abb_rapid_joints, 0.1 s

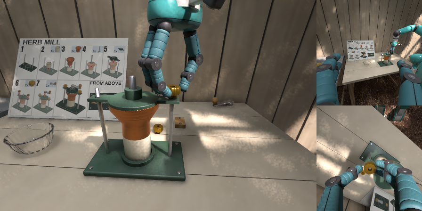R joints 115 69 -96 120 106 -74 -28, 396 -172 172, -1 0 -100, -13 99 0, 30, tips 0 -24 145, 12 23 147, -12 23 147. L joints 13 44 82 117 -55 104 -109, 247 440 376, 68 -72 -11, -73 -69 0, 126, tips 0 75 145, 12 -74 147, -12 -74 147. Torso joints 469. Base. Head -26 23. Camera 191 -41 236, 83 -41 -39, -44 -90 0
T_ROB_R: MoveAbsJ [114.8,69.2,-95.9,119.5,105.8,-74.3,-28.1], vmax, fine, tool0;
T_ROB_R: g_MoveTo 30.3;
T_ROB_R: Set_thumb [0.0,-24.3,145.5];
T_ROB_R: Set_index [11.5,23.0,146.6];
T_ROB_R: Set_middle [-11.5,23.2,146.8];
T_ROB_L: MoveAbsJ [12.8,44.0,82.2,116.7,-55.3,103.8,-109.4], vmax, fine, tool0;
T_ROB_L: g_MoveTo 126.1;
T_ROB_L: Set_thumb [0.0,75.1,145.4];
T_ROB_L: Set_index [11.5,-74.1,146.5];
T_ROB_L: Set_middle [-11.5,-74.1,146.5];
Set_torso [469.2];
Set_base [0.0,0.0,0.0];
Set_head [-26.2,22.8];

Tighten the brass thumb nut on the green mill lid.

T_ROB_R: MoveAbsJ [112.2,69.0,-92.7,119.1,104.9,-76.3,-56.6], vmax, fine, tool0;
T_ROB_R: Set_thumb [0.0,-23.9,145.6];
T_ROB_R: Set_index [11.5,22.5,146.8];
T_ROB_R: Set_middle [-11.5,22.5,146.9];
T_ROB_L: MoveAbsJ [12.8,44.0,82.1,116.7,-55.3,103.9,-109.5], vmax, fine, tool0;
Set_base [0.1,0.0,0.0];
Set_head [-26.1,22.8];
